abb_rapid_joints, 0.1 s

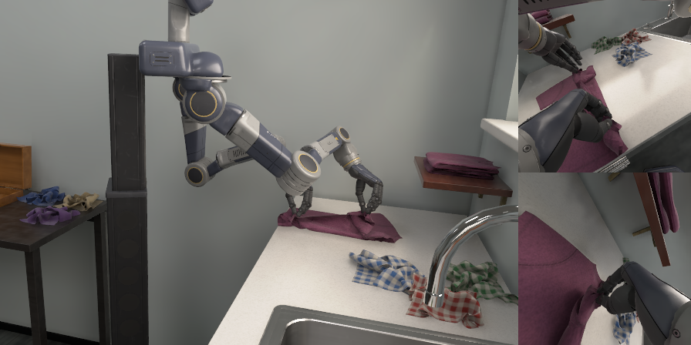R joints 12 56 -65 67 7 -100 58, 592 -165 990, -16 -33 -93, 89 -45 0, 0, tips 16 38 125, 22 53 126, 8 50 125, -12 47 121, -28 49 109. L joints -6 12 -28 102 22 -73 10, 390 -85 963, -20 -30 -93, -83 56 0, 0, tips 19 -45 121, 23 -59 127, 5 -54 125, -12 -49 121, -28 -50 109. Torso joints 695. Base. Camera -73 -1368 1442, 25 93 -25, 97 -24 5
T_ROB_R: MoveAbsJ [12.2,56.4,-64.9,67.4,7.0,-99.9,58.0], vmax, fine, tool0;
T_ROB_R: g_MoveTo 0.0;
T_ROB_R: Set_thumb [16.2,38.4,124.9];
T_ROB_R: Set_index [21.5,52.7,126.4];
T_ROB_R: Set_middle [7.9,49.7,125.2];
T_ROB_R: Set_ring [-12.5,47.1,121.2];
T_ROB_R: Set_little [-28.0,49.3,109.5];
T_ROB_L: MoveAbsJ [-6.0,12.3,-28.5,101.6,22.4,-73.3,10.4], vmax, fine, tool0;
T_ROB_L: g_MoveTo 0.0;
T_ROB_L: Set_thumb [19.1,-45.4,121.3];
T_ROB_L: Set_index [22.8,-59.4,126.5];
T_ROB_L: Set_middle [5.5,-53.8,125.5];
T_ROB_L: Set_ring [-12.4,-49.0,121.5];
T_ROB_L: Set_little [-27.9,-50.4,109.3];
Set_torso [695.2];
Set_base [0.0,0.0,0.0];

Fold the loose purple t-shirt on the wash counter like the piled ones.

T_ROB_R: MoveAbsJ [8.3,56.7,-66.6,61.5,6.6,-96.6,57.4], vmax, fine, tool0;
T_ROB_R: Set_thumb [20.4,80.5,100.8];
T_ROB_R: Set_index [18.3,27.2,113.9];
T_ROB_R: Set_middle [4.7,39.8,119.2];
T_ROB_R: Set_ring [-12.4,47.3,121.6];
T_ROB_R: Set_little [-27.9,49.2,109.5];
T_ROB_L: MoveAbsJ [-3.9,10.9,-26.8,100.1,26.8,-72.1,7.5], vmax, fine, tool0;
T_ROB_L: Set_thumb [20.2,-73.9,104.4];
T_ROB_L: Set_index [19.1,-33.3,114.5];
T_ROB_L: Set_middle [5.2,-42.8,119.9];
T_ROB_L: Set_ring [-12.4,-48.8,121.4];
T_ROB_L: Set_little [-27.8,-50.8,109.4];
Set_base [0.0,0.1,0.0];
